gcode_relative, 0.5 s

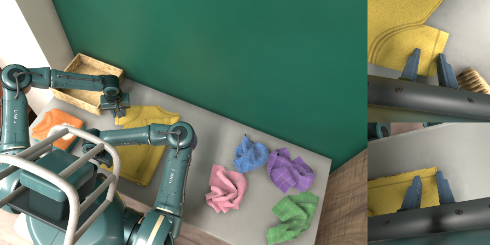R 257 104 794, 0 0 -100, -1 100 0, 26. L 475 160 796, 1 0 -100, -51 86 0, 29. Base. Camera -36 -297 1911, 46 15 -88, 39 -92 5

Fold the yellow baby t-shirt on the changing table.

T1 G91 G1 X0.0 Y-2.1 Z0.0 A0.0 B0.0 C0.0 S15.5
T2 G91 G1 X0.9 Y-2.1 Z-2.9 A0.0 B0.0 C0.0 S19.5
